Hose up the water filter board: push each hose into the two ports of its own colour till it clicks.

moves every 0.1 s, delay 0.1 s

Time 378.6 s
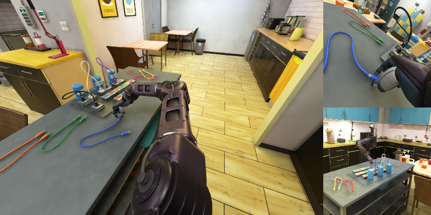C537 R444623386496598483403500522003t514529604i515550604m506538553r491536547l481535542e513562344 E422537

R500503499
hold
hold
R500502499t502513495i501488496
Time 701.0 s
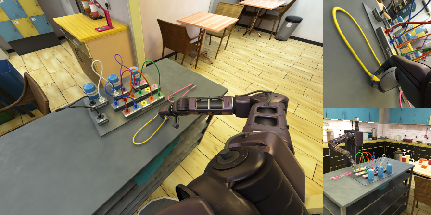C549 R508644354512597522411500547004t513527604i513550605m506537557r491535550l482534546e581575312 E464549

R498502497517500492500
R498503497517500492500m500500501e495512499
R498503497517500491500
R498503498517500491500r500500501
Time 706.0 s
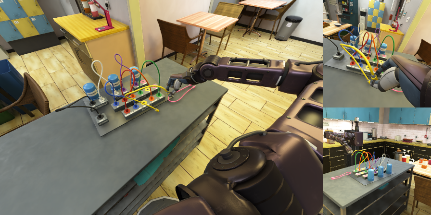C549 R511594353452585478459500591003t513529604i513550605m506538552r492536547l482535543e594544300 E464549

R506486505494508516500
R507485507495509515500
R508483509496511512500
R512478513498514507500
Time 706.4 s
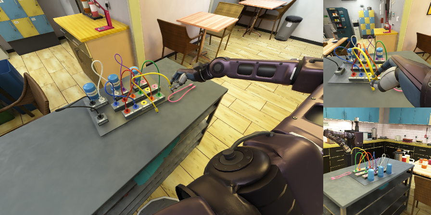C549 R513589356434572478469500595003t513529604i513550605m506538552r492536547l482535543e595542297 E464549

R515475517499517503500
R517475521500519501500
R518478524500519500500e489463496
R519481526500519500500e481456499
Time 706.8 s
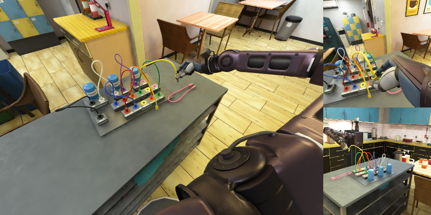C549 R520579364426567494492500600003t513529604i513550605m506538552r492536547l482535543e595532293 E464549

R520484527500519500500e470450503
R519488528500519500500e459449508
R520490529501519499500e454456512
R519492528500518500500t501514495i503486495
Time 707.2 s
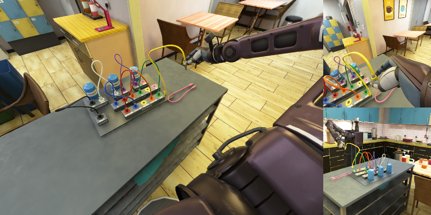C549 R530572378428567517523500597003t513529604i513550605m506538552r492536547l482535543e578507296 E464549

R521494529500519500500t501512496i502488496
R518496525501517500500t501515494i503485494
R513498519501513500500t501517493i502482492
R507499510t501520492i503479491
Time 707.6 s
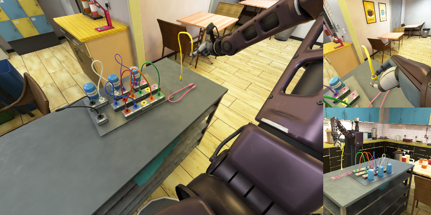C549 R538570388433567533544500590003t513529604i514550606m506538552r492536547l482535543e566501301 E464549

Rt501512496i502487495
R501499499500501499500
hold
hold
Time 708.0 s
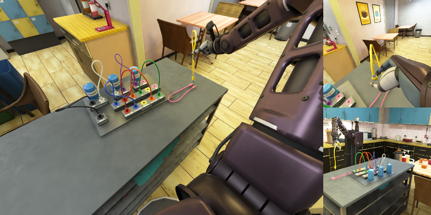C549 R540570392435567537550500587003t513529604i513550605m506538552r492536547l482535543e562500302 E464549

hold
hold
hold
hold
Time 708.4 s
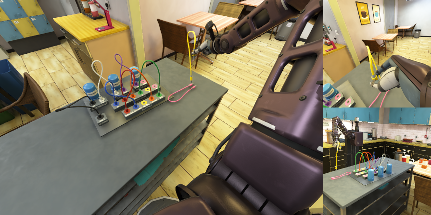C549 R540570392436567537550500587003t514529604i513550605m506538552r492536547l482535543e562500303 E464549

hold
B499507500
B498519499
B496533499
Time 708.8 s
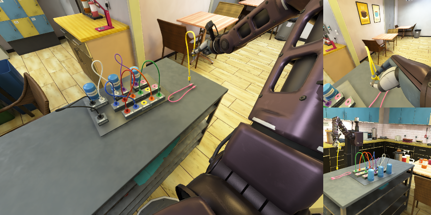C549 R540570391436567537550500587003t514529604i513550605m506538552r492536547l482535543e559500300 E464549

B495545498
R495497495501500500500 B494554498
B493559498
B493561498
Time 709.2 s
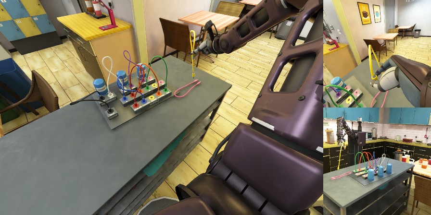C549 R539569391436567537550500587003t514529604i513550605m506538552r492536547l482535543e560499302 E464549

B493559497
Rt499512496 B494555497
B495546498
B496536499
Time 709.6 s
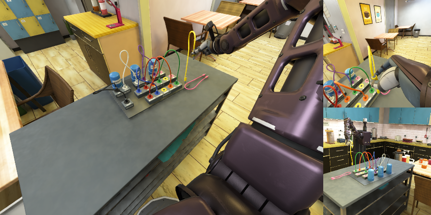C549 R540569392436567537550500587003t513529604i513550605m506538552r492536547l482535543e561500302 E464549

B497524499
hold
hold
hold
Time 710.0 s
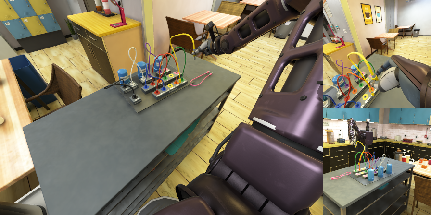C548 R541569392436567538550499587003t512529604i513550605m506538552r492536547l482535543e564500304 E464549

hold
hold
hold
hold
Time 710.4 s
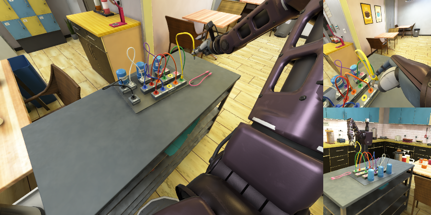C549 R540570391436567537550500587003t512529604i513550605m506538552r492536547l482535543e562500302 E464549

hold
Rt502512496
hold
hold
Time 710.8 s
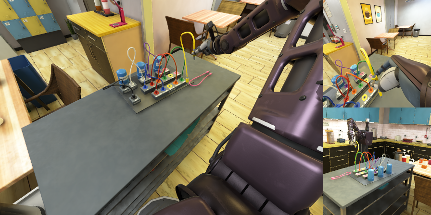C549 R540570391436567537550500587003t512529604i513550605m506538552r492536547l482535543e562500302 E464549

hold
hold
hold
hold
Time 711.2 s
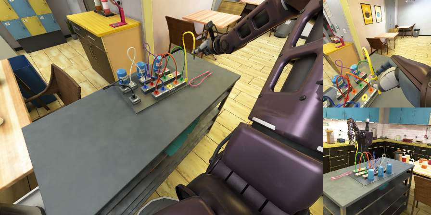C549 R540570391436567537550500587003t513529604i513550605m506538552r492536547l482535543e562500303 E464549

hold
hold
hold
hold
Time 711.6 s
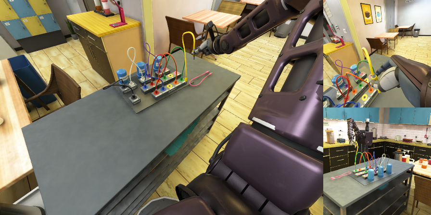C549 R540570391436567537550500587003t513529604i513550605m506538552r492536547l482535543e562500303 E464549

hold
hold
hold
hold
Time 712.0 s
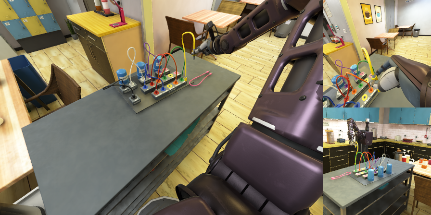C549 R540570391436567537550500587003t513529604i513550605m506538552r492536547l482535543e562500303 E464549

hold
hold
hold
hold
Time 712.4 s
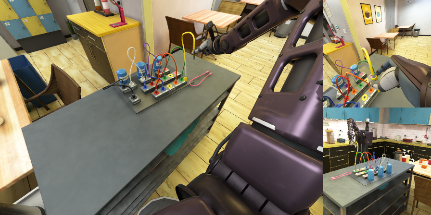C549 R540570391436567537550500587003t513529604i513550605m506538552r492536547l482535543e562500303 E464549

hold
hold
hold
hold
Re498500501
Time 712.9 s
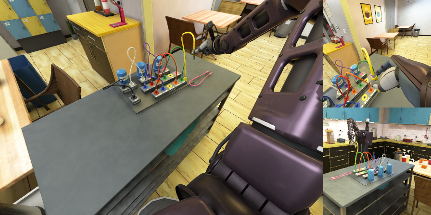C549 R540570391436567537550500587003t513529604i513550605m506538552r492536547l482535543e562500303 E464549

Re494498502
R499501499500501500500e489498504
R501508500501505502500e481499510
R503514502502508504500e479504515
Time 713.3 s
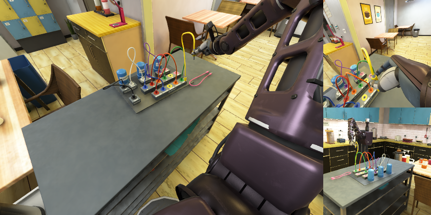C549 R540570392436567538551500586003t513529604i513550605m506538552r492536547l482535543e559499303 E464549

R506517505502508508500e494511515
R509516507500506512500e516518511
R512512508499503515500
R513510507497501517500
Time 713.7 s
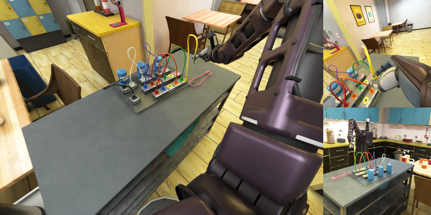C549 R544578395430555545559509580003t513529604i513550605m506538552r492536547l482535543e561506309 E464549

R510513505496501518500t500513496i503486495
R507520502495501517500t500516494i503483493
R505526501494501515500t500519493i503481492
R506531503493500512500t500516494i502484493
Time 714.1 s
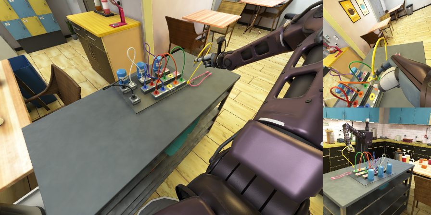C549 R547584397420541543556527579003t513529604i513550605m506538552r492536547l482535543e577518307 E464549

R500533507494498506500t500513496i501486495e540585491
R490533511495496501500t503513496i497486494e519580499
R478526512497496497500t505511496i501487495
R474517512499499494500t504511496i501487495
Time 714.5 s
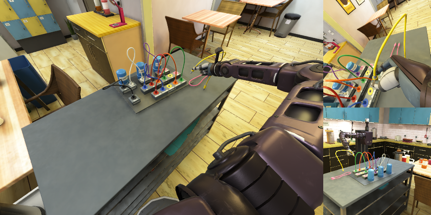C549 R545597400415538537550538578002t511529604i515550606m506538552r492536547l482535543e590548305 E464549

R476511511500502492500
R476510512501504491500
R469512514503506489500
R462514516505509487500
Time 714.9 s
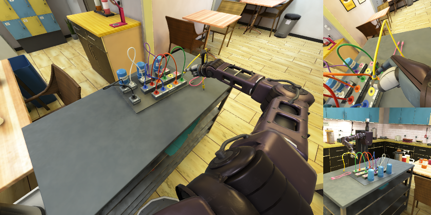C549 R536603406421547539557532576003t514529604i514550605m506538552r492536547l482535543e586567309 E464549

R461518514507511486500t501513496i502486495
R466521511509511487500t500516494i502484493
R474524508511512490500t501519493i503481492
R480527505511511492500t501521491i503479490
